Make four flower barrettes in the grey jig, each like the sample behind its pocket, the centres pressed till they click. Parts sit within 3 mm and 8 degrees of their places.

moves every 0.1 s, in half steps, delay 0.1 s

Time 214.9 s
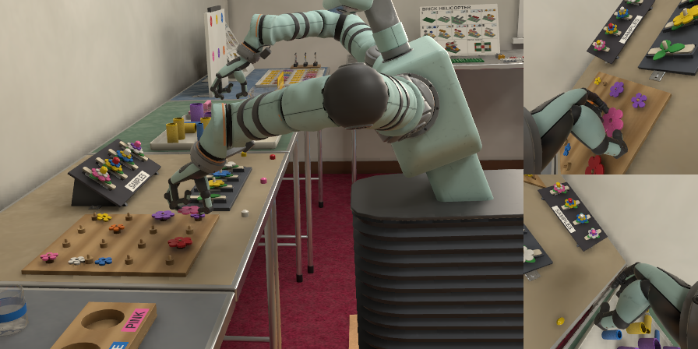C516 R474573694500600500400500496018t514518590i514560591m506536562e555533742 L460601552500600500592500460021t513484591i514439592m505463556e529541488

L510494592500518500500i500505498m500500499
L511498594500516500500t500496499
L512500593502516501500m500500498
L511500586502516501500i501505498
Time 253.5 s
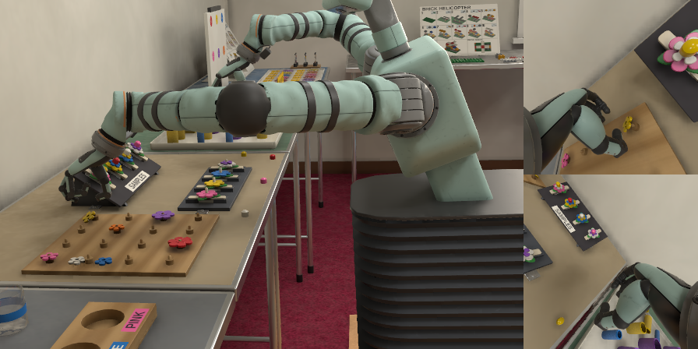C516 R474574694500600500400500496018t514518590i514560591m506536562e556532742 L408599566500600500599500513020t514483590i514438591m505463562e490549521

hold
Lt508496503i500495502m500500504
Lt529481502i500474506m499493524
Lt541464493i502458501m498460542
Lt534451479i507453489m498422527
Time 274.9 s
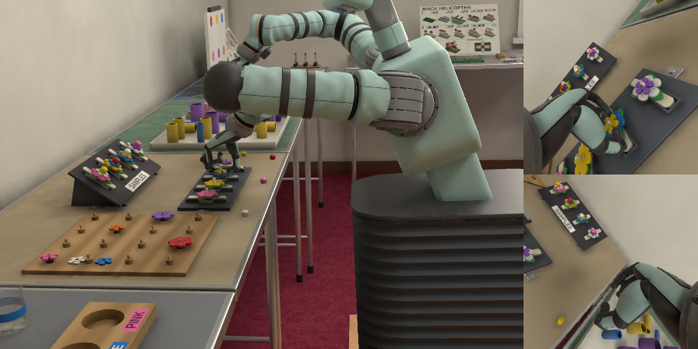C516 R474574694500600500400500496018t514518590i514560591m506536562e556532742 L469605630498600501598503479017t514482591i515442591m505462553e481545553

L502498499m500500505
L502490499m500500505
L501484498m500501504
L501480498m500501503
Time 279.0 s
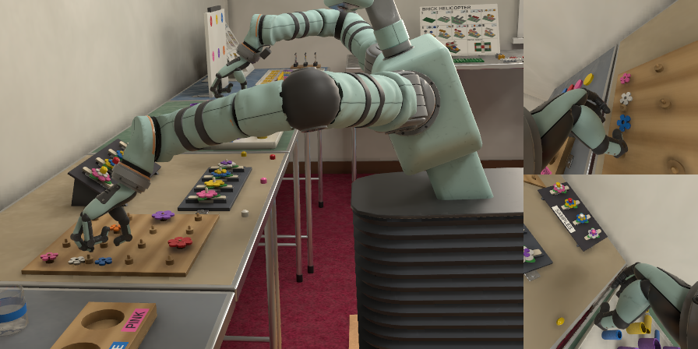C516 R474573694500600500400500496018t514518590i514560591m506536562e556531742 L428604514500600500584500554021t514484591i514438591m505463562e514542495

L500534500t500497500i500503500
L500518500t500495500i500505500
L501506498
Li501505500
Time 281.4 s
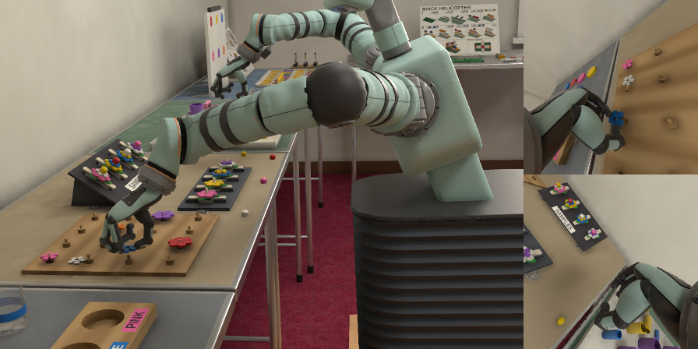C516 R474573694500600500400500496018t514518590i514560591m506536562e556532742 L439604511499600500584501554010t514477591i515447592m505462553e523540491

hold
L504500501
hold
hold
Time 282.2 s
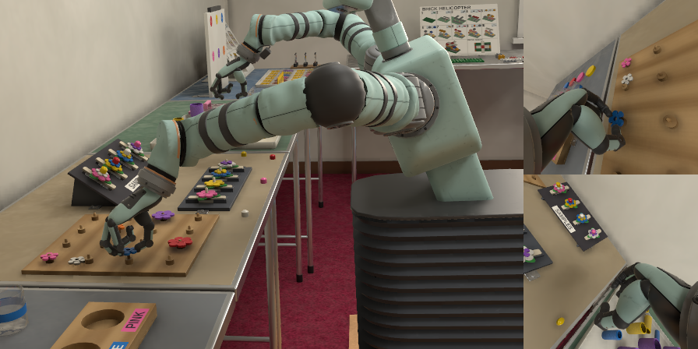C516 R473574694500600500400500496018t514518590i514560591m506536562e556532742 L438606511500600500584500554010t514477591i515447592m505462552e523540491

L502510501t500501500i500501500
L502508501i500499500
Lt500502500i500498500
Lt500503500i500497500
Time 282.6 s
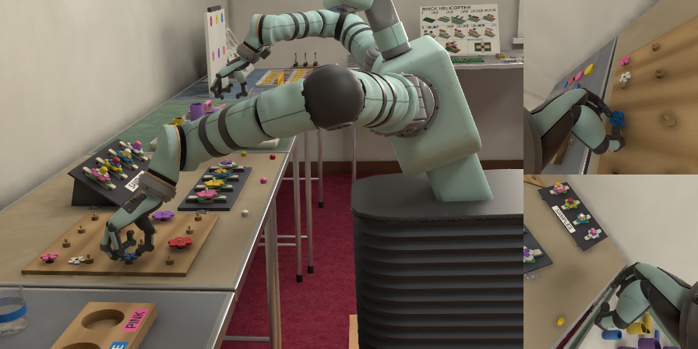C516 R474574694500600500400500496018t514518590i514560591m506536562e556532742 L438607511500600500584500554011t514478591i515446592m505462552e522540491

Li499495500m500501503
Lm500501505
Lm500500506
Li500499499m500500505
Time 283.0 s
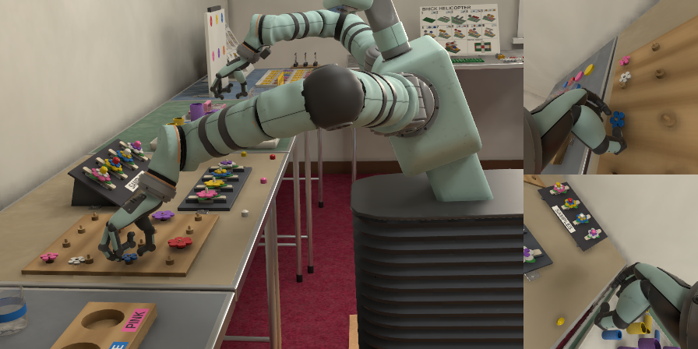C516 R474574694500600500400500496018t514518590i514560591m506536562e556532742 L438607511500600500584500554016t514481591i514442592m505463556e522540491

Lm500500505
hold
L504504501500498500500
L503510503500496500500
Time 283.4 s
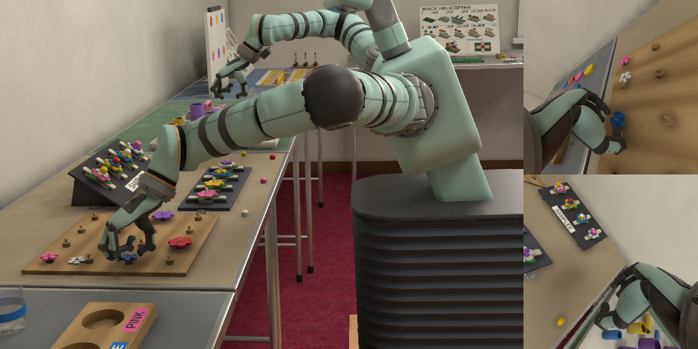C516 R474574694500600500400500496018t514518590i514560591m506536562e556532742 L438607511500600500584500554016t514481591i514441591m505463562e522540491

L503510503t500494499i500505500m500500501
L502506501
L500502500
Lt501500500i500501500
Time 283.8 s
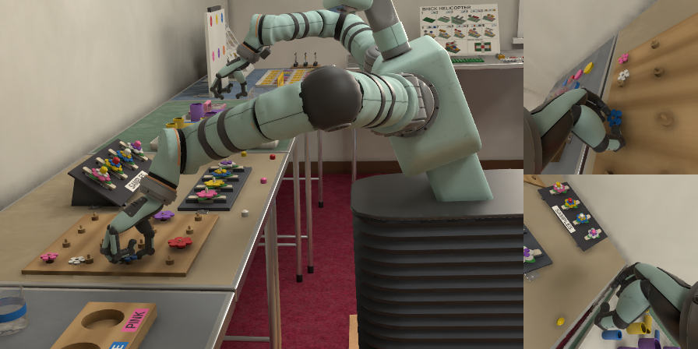C516 R473574694500600500400500496018t514518590i514560591m506536562e556532742 L438609512500600500583500555010t514477590i514445591m505463562e521541491

Lt500501499i500502499m500500499
Lt500498499i501504498m500500497
Lt500498499
Li500503500m500500497
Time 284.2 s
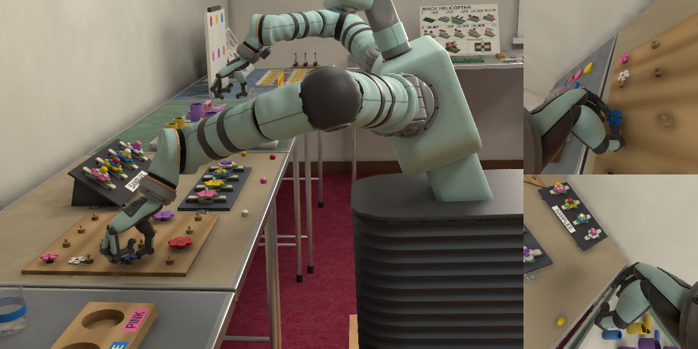C516 R474574694500600500400500496018t514518590i514560591m506536562e556532742 L438609512500600500583500555010t514477590i515446591m505463561e521541491

L502496501m500500497
L502486501
L504474507500502500500m500500498
L507464519500508500500
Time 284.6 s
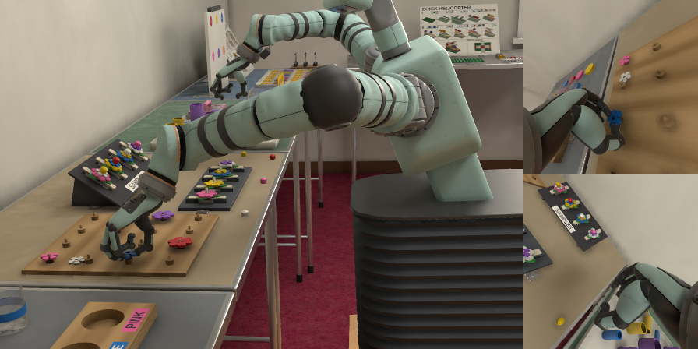C516 R473574694500600500400500496018t514518590i514560591m506536562e556532742 L438607512500600500584500555009t514476590i515446592m505463557e522541491

L513464537500516500500
L518470555500522500500i501503498m500500499
L520478568500528500500t500498499
L522486579501534498500i501504498m500500499
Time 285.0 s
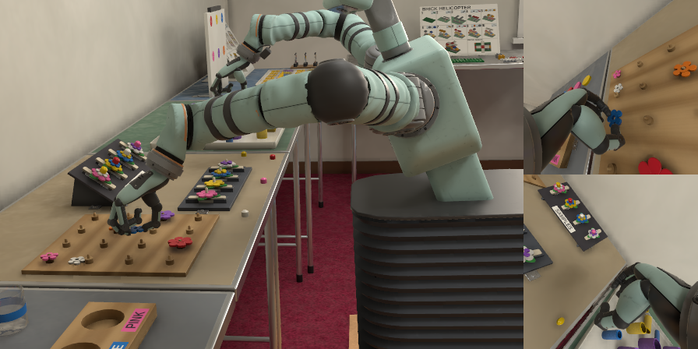C516 R474574694500600500400500496018t514518590i514560591m506536562e556532742 L441599522500600500590501543009t514476590i515446591m505463556e524539490

L524492586501536498500t500497499m500499498
L526498586500536500500i500505498
L524500584502536501500t500496499m500499498
L524502584502536499500t500495498i501506498e477494514
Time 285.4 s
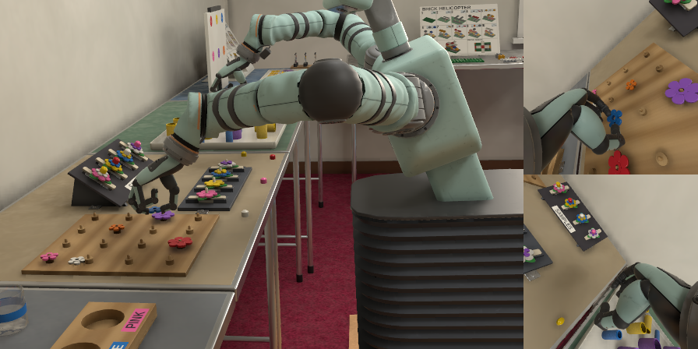C516 R474574694500600500400500496018t514518590i514560591m506536562e556532742 L446597540500600499599500517009t514476590i515446591m505462554e522538491

L524502584500538500500t500494498
L524502584500538500500t501494498i501506498
L524502584502536499500
L526502584502536499500
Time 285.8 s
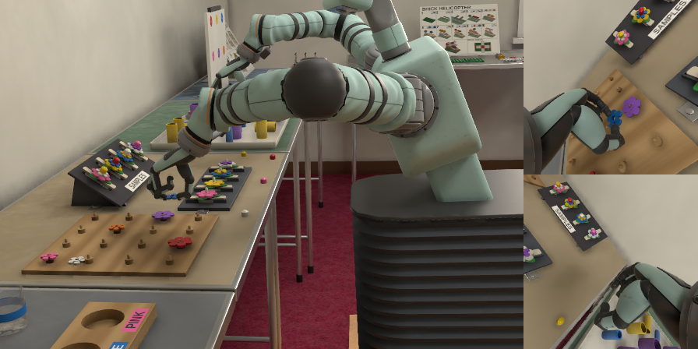C516 R473574694500600500400500496018t514518590i514560591m506536562e555532742 L451598559500600499599500488009t514476590i515447591m505462553e516538495

L526500584502536501500
L524502584500536500500
L524502584500536500500
L524500584502536501500
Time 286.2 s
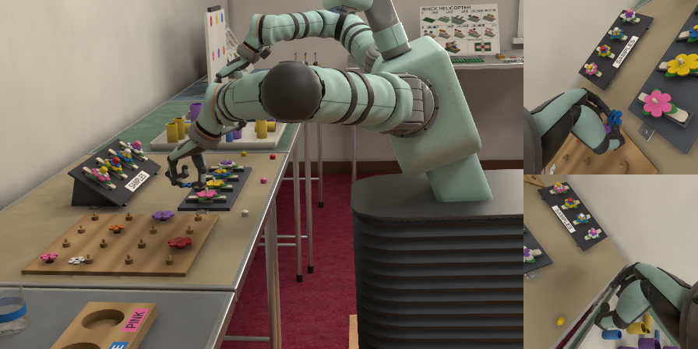C516 R474574694500600500400500496018t514518590i514560591m506536562e556532742 L457598578500600499592500461009t515476590i515447591m505462553e508540501

L524502584502536501500
L524504584502536501500e458502546
L524504579502534499500
L523506573501532498500
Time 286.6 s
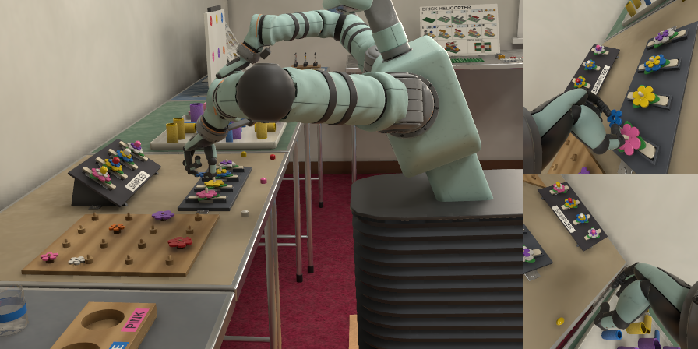C516 R473574694500600500400500496018t514518590i514560591m506536562e556532742 L462598597500600500578500437009t515476590i515447591m505462553e499541510

L519508559500526500500
L513508541502518501500
L510506524502510501500
L506504508
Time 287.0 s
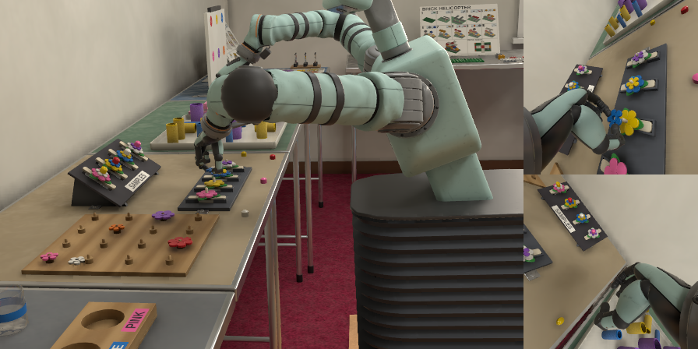C516 R473574694500600500400500496018t514518590i514560591m506536562e556532742 L465599609500600499566499425009t515476590i515447591m505462553e492543518

L502502501502502501500
hold
hold
L501510496502500501500
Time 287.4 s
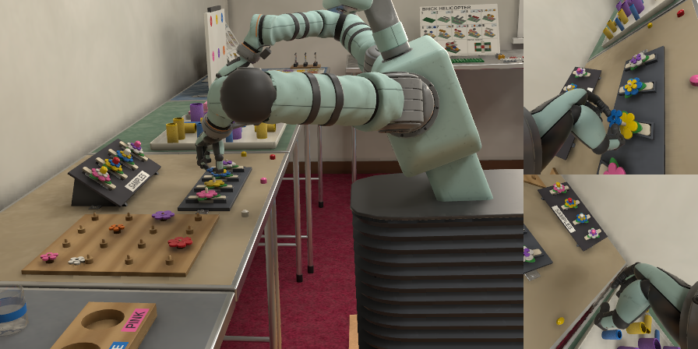C516 R474574694500600500400500496018t514518590i514560591m506536562e556532742 L465599610500600500565500424009t515476590i515447591m505462553e492543519

L501518496506502502500
L503520497
L502518499t500496499i501505498
L502516501t500499499i500502499
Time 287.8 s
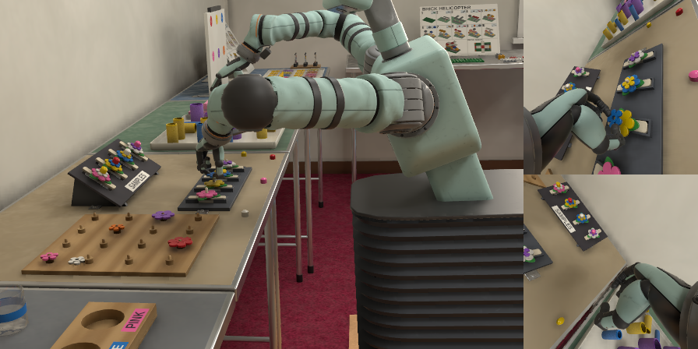C516 R474574694500600500400500496018t514518590i514560591m506536562e556532742 L465603609500600503564502423009t515476590i515447591m505462553e492546518

L502512499t500501500i500499500
L502508499t500501500i500499500
L502506499t500502500i500498500
Lt500503500
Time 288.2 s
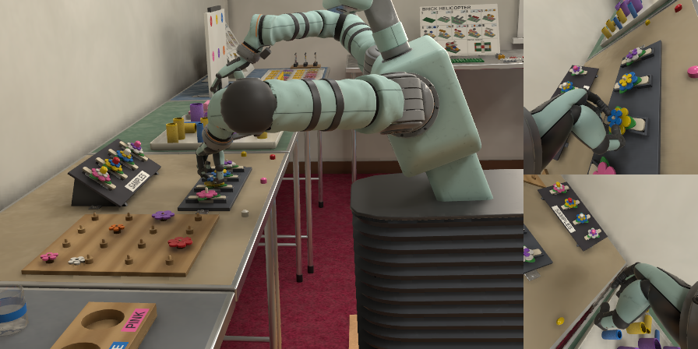C516 R474574694500600500400500496018t514518590i514560591m506536562e556532742 L465605609499600503564502423011t515477591i515445592m505462553e492547518

Lt500504501i500497500
Lt499502500m500501502
Lm500501504
Lm500500505
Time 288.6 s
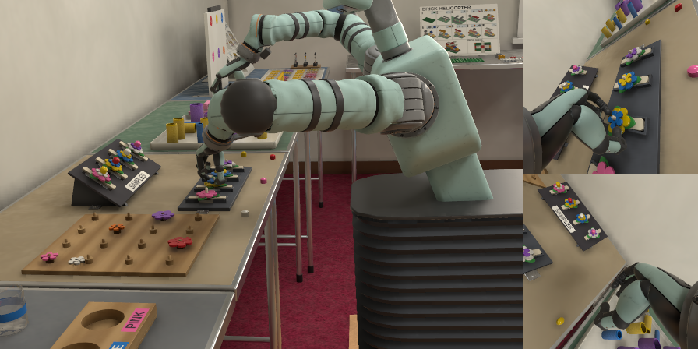C516 R474574694500600500400500496018t514518590i514560591m506536562e556532742 L465605609499600503564502423016t514481591i515442592m505463554e492548518

Li499499500m500500505
L501502498m500500505
L501502496m500501504
hold
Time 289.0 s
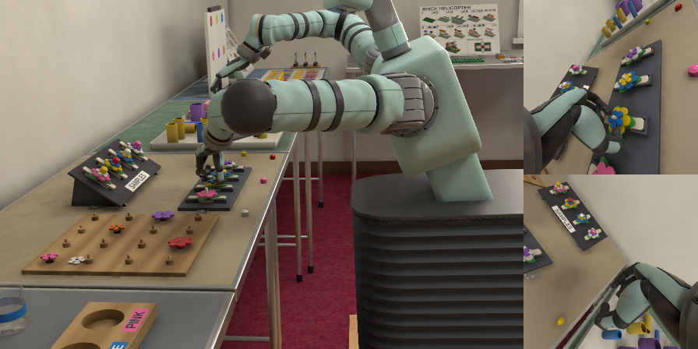C516 R474574694500600500400500496018t514518590i514560591m506536562e556532742 L465605609499600503564502423016t514480590i514441592m505463561e492548518

hold
hold
L502494501
L502488501
L502482499
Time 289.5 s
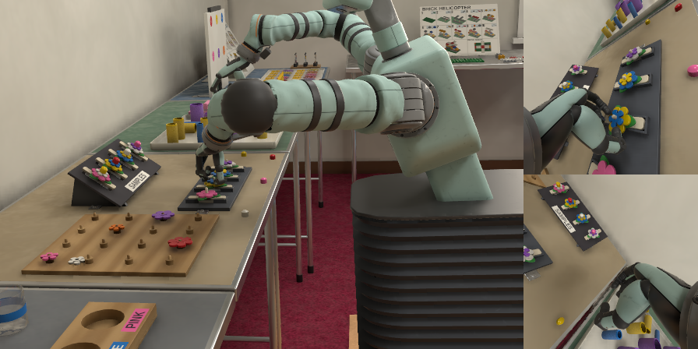C516 R474574694500600500400500496018t514518590i514560591m506536562e556532742 L465604609500600503564502423016t514480590i514441592m505464562e492547518

L501480496t500503500i500497500
L494480484500492500500
L486484467500482500500
L474492445500472500500
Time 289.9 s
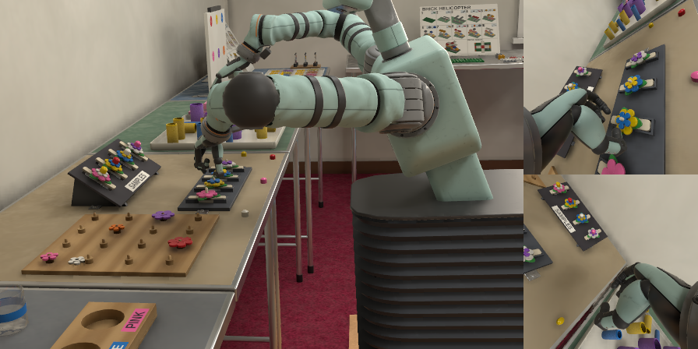C516 R474574694500600500400500496018t514518590i514560591m506536562e556532742 L464600608499600503566502425019t514483590i514439592m505464562e493544516

L463498425498460499500
L456500411498452499500
L453502402500448500500
L449502399500446500500
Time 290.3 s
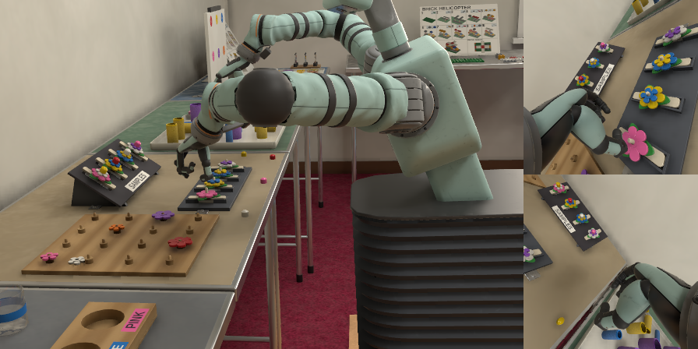C516 R474574694500600500400500496018t514518590i514560591m506536562e556532742 L456599592499600502584502446020t514483590i514438592m505464562e499542508

L449502399498446499500e524484480
L449502399498444499500e518490486
L449500401498444499500e514496487
L449502399498446499500
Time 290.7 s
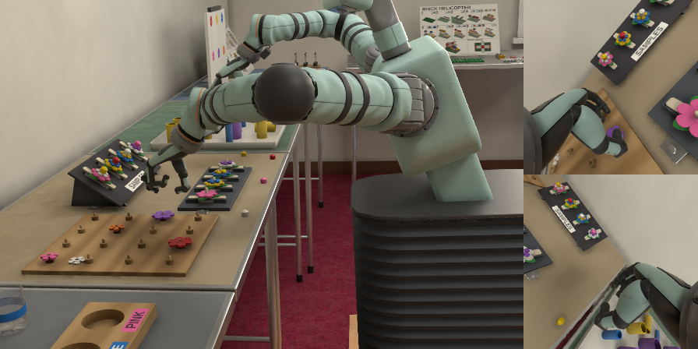C516 R474574694500600500400500496018t514518590i514560591m506536562e556532742 L445599570499600502599501486020t514483590i514438592m505464562e506541502

L449500399498446501500
L449500399498444501500
L449502399498444499500
L449504399496446499500
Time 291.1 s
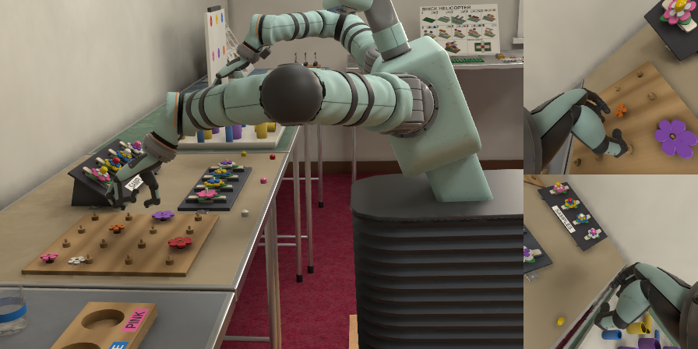C516 R474574694500600500400500496018t514518590i514560591m506536562e556532742 L433599547499600501596500528020t514483590i514438592m505464562e508541500

L451506401496446499500
L454508410498450501500e473506524
L460510420498456501500e472508525
L469510439498466501500e475510524
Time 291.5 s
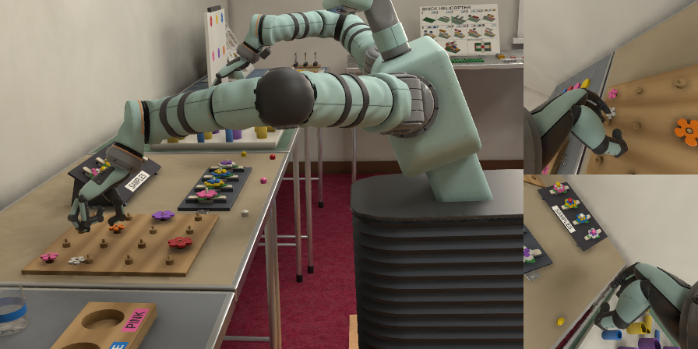C516 R473574694500600500400500496018t514518590i514560591m506536562e556533742 L422600525500600501577499563020t514483590i514438592m505464562e505542503

L480512461498478501500
L491508481498488501500
hold
hold
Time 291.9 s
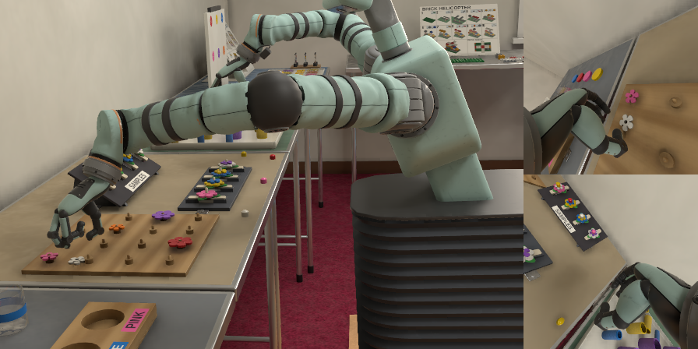C516 R473574694500600500400500496018t514518590i514560591m506536562e556532742 L417602515500600500564500577020t514483590i514438592m505464562e501544506

hold
hold
hold
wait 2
L500520500
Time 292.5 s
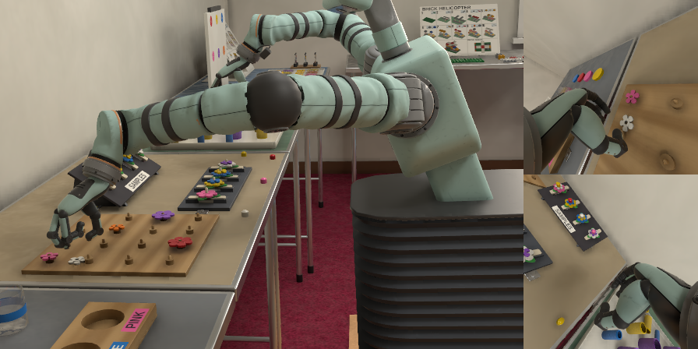C516 R474574694500600500400500496018t514518590i514560591m506536562e556532742 L417602516500600499564501577020t514483590i514438592m505464562e501544506

L498536499
L498540499502500501500
L500534500t500497500i500503500
L502520499t500495500i500505500
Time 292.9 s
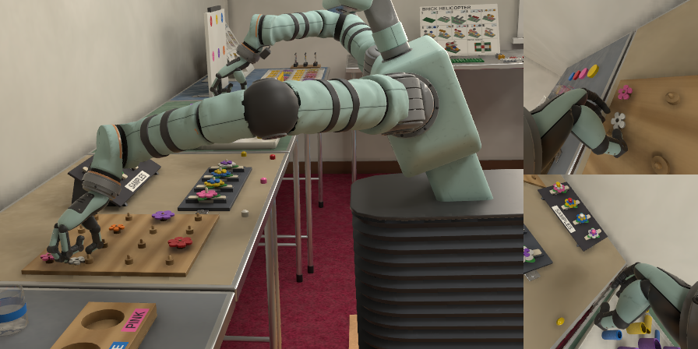C516 R473574694500600500400500496018t514518590i514560591m506536562e556532742 L416609515500600500564500577020t514483590i514438592m505464562e500546507

Li500505500
Lt501497500i501505500
Li501505500
L500502500t501498500i501505500
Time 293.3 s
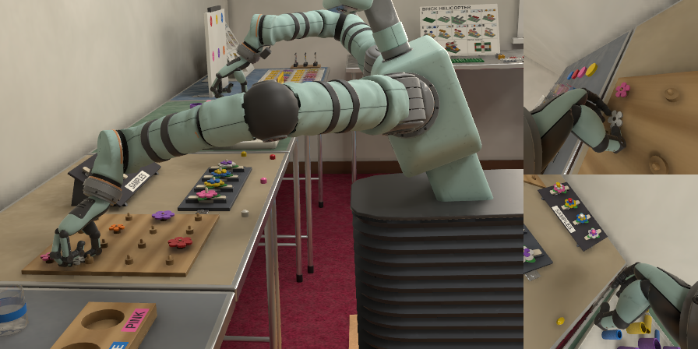C516 R474574694500600500400500496018t514518590i514560591m506536562e556532742 L416610515500600500564500577012t514478591i515444591m505464562e500547507

Lt500498500i500504501
L502502501t500501500i499500500
Lt500498499i500502499m500500499
Lt500495498i501504498m500500497
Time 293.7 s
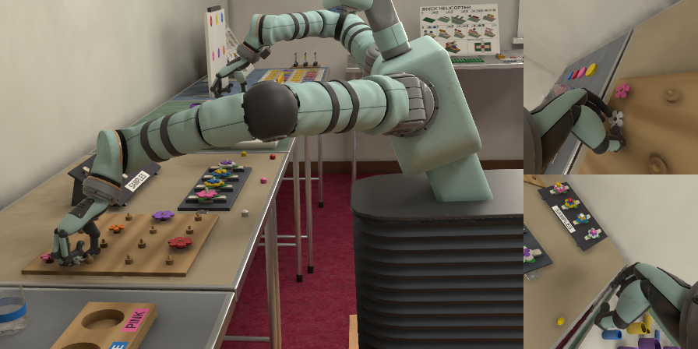C516 R474574694500600500400500496018t514518590i514560591m506536562e556532742 L416610515500600500564500577011t514478591i515447591m505464562e500548507

Li501505498
Lt500494498i501507498m500500497
Lm500500497
hold
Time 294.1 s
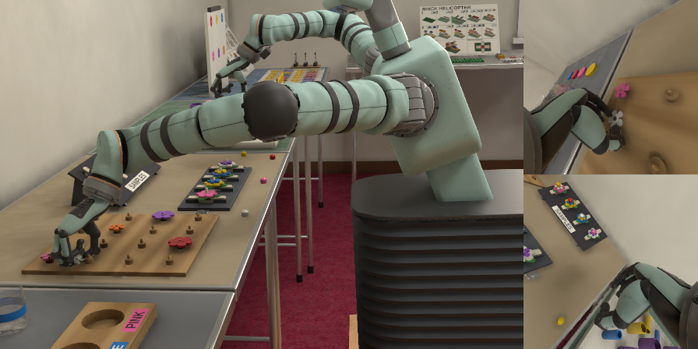C516 R474574694500600500400500496018t514518590i514560591m506536562e556532742 L416610515500600500564500577010t514477591i515447592m505464559e500548507

Li501507497m500500497
L502494499
L502486499
L502476501m500500498
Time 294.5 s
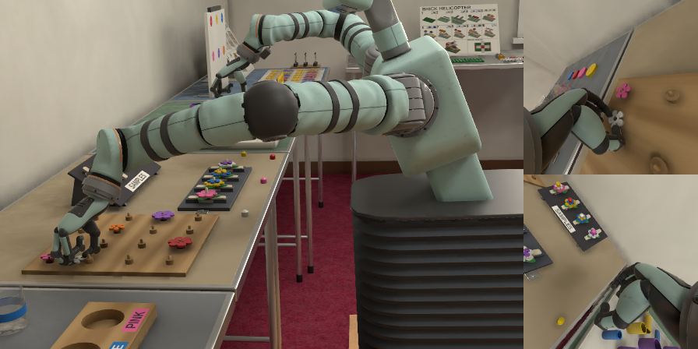C516 R473574694500600500400500496018t514518590i514560591m506536562e556532742 L416609515500600500564500577010t514477591i515447592m505463555e500547507

L506470500
L526480495
L542494491m500499499
L531500494
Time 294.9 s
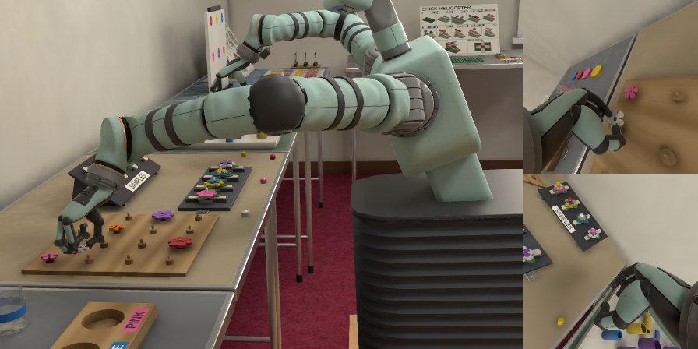C516 R473574694500600500400500496018t514518590i514560591m506536562e556532742 L419604514500600500564500577010t514477591i515447592m505463554e502545505

hold
hold
L502502501
hold
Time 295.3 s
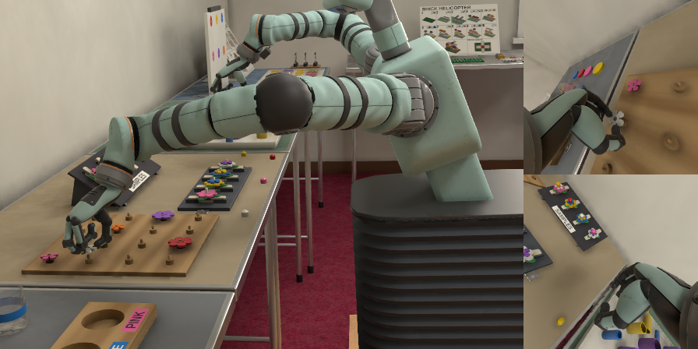C516 R473574694500600500400500496018t514518590i514560591m506536562e556532742 L422604514500600500564500577010t514477591i515447592m505463553e505544502

L502504499
L501508498
L501510498
L502510501t500495498i501505498
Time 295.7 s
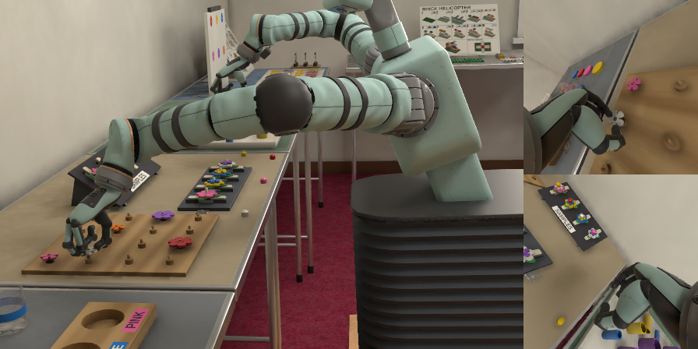C516 R474573694500600500400500496018t514518590i514560591m506536562e556532742 L421606514500600500564500577010t514477591i515447592m505463553e505544502

L502510501t500498499i500502499
L502510501t500501500i500499500
Lt500502500
Lt500503500i500498500
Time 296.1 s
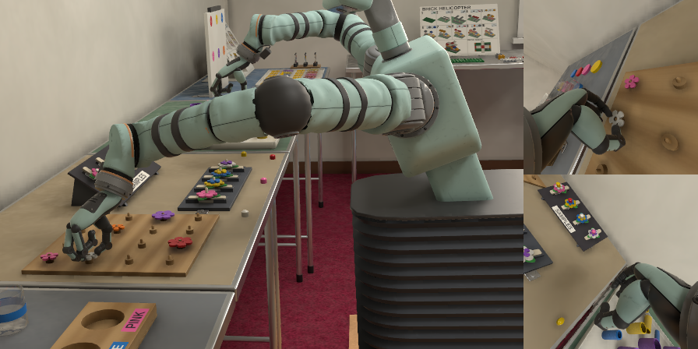C516 R474574694500600500400500496018t514518590i514560591m506536562e556532742 L421608514500600500564500577011t514478591i515446592m505463553e504545503

Lt499504500i499495500m500500502
Lt499502500m500501505
Lm500500505
Lt500499500m500500505
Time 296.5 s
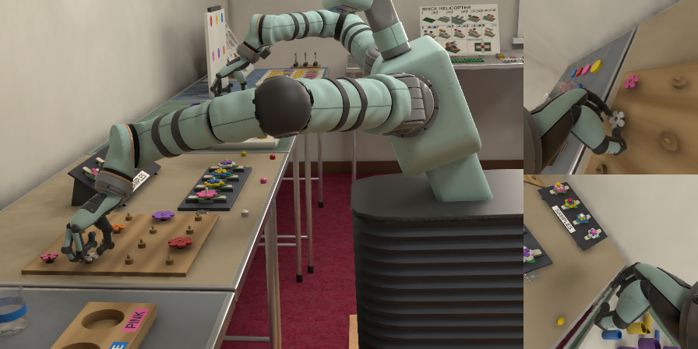C516 R474574694500600500400500496018t514518590i514560591m506536562e556532742 L421608514500600500564500577016t514481591i514442592m505463557e504545503

Lm500500504
Lm500500503
L502502501m500500502
L501506502500498500500
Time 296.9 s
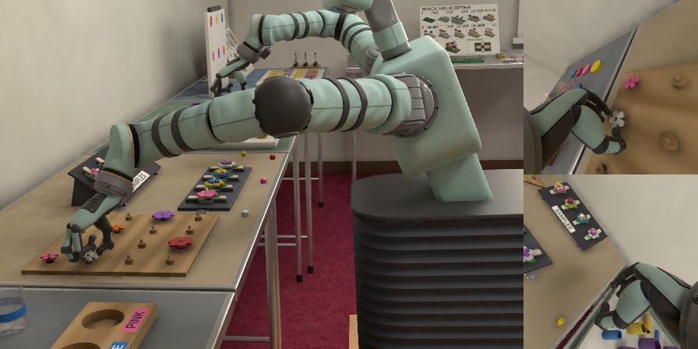C516 R474574694500600500400500496018t514518590i514560591m506536562e556532742 L421608514500600500564500577016t514480591i514441592m505463561e504545503

L503510503498496499500t501497500i501503500
L502508501t501495500i501505500
Li501505500
Lt500497499i500505500
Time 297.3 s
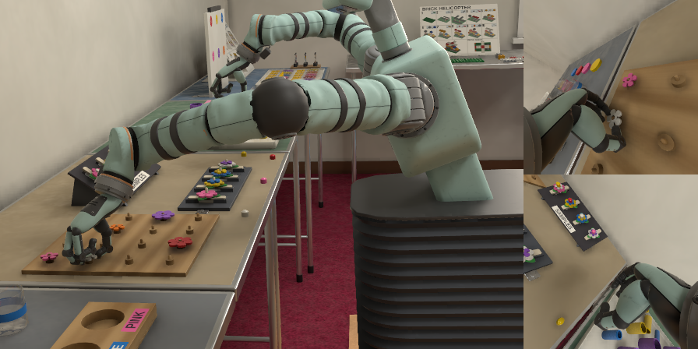C516 R473574694500600500400500496018t514518590i514560591m506536562e556532742 L421609514500600499563500578011t514477591i515445592m505463562e503546503

Lt500501499i500501499
Lt500499498i500503498m500500499
Lt500496498i501505497m500500497
Li501504498
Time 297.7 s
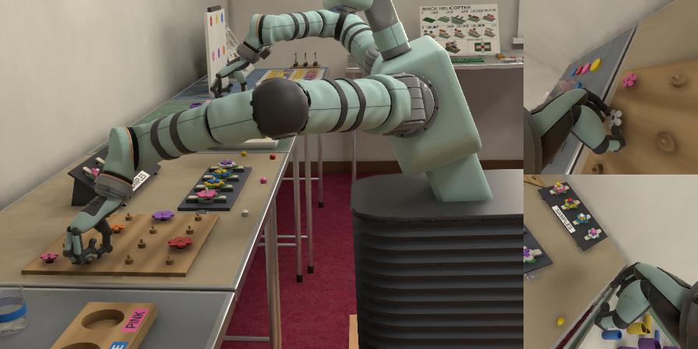C516 R474574694500600500400500496018t514518590i514560591m506536562e556532742 L421609514500600499563500578010t514477590i515446591m505463561e503546503

L502498501i501504499m500500497
L502490501t500498500i500503500m500500497
L502480501
L506472508500506500500m500500498
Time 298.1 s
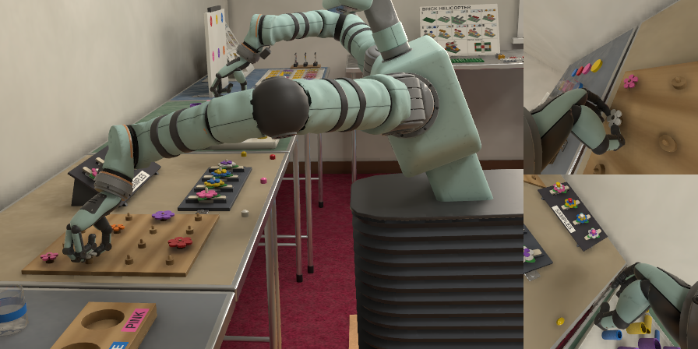C516 R473574694500600500400500496018t514518590i514560591m506536562e556532742 L421607514500600499563500578009t514477590i515446592m506463557e503546503

L512468518500512500500
L519472530502520501500
L524480540502526501500e515484490
L528488549500532500500i501504498e512482493
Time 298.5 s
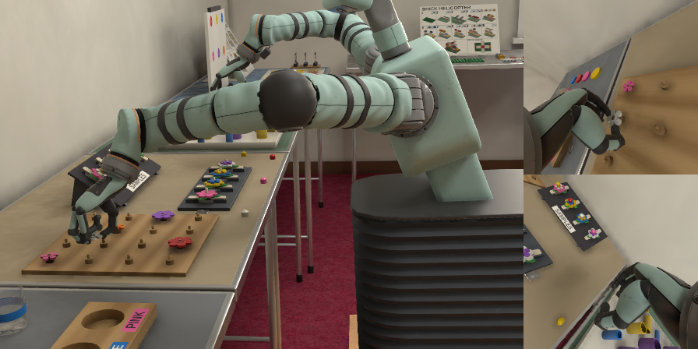C516 R474574694500600500400500496018t514518590i514560591m506536562e556532742 L424601519500600500572500570009t514477591i515446592m506463556e506543501

L531494552500536500500t501497499e513490491
L532498555501536498500t501496498i501505497m500500499
L532502555501536498500m500499498
L531502554502536501500t500495498i501505498
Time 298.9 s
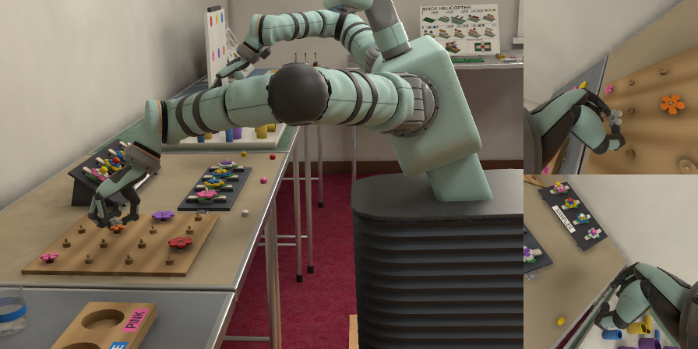C516 R474574694500600500400500496018t514518590i514560591m506536562e556532742 L431600531500600499588501548009t515477591i515447591m506463555e510540499

L531502554502538501500i501506498m500500498
L532500557501538498500t500495498
L532500555501536498500m500500499
L531502554502536499500
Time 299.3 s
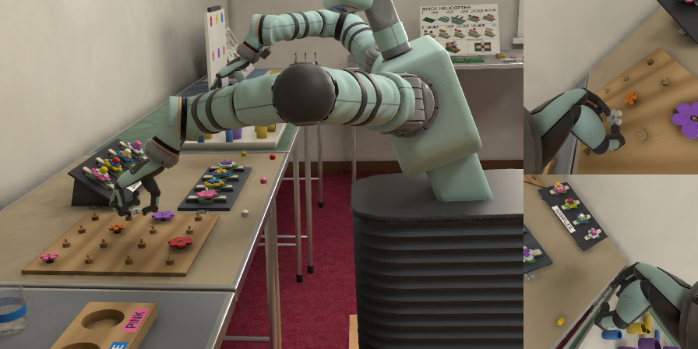C516 R474574694500600500400500496018t514518590i514560591m506536562e556532742 L437599543500600499598500521009t515476590i515447591m506463553e513540497

L531502554502538501500
L532502555500538500500
L532502555501536498500
L531500554502536499500
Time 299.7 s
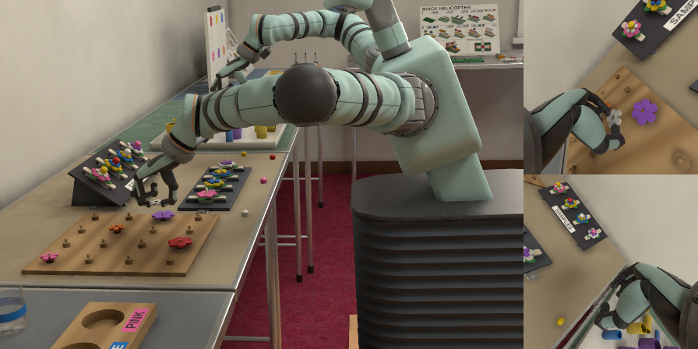C516 R474574694500600500400500496018t514518590i514560591m506536562e556532742 L444600556500600499600500492009t515476590i515447592m506462553e513540496

L531500554502536501500
L532502555500536500500
L532502555501536498500e482498512
L531502554502538499500e482498514
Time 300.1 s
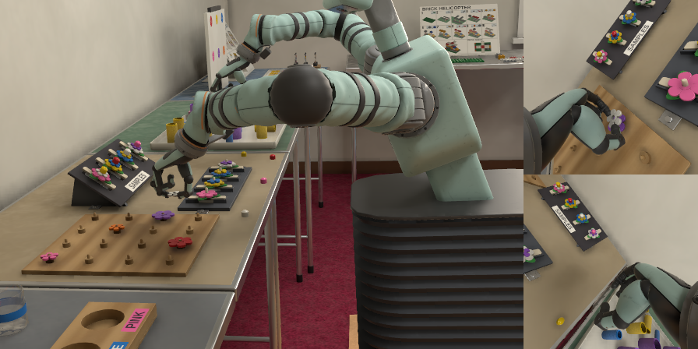C516 R474574694500600500400500496018t514518590i514560591m506536562e556532742 L451600568500600499594500465009t515476590i515447592m506462553e512541497

L531502554502538501500e482498514
L531502554500536500500
L531500554500536500500
L530500550502534501500t500498499i501504498
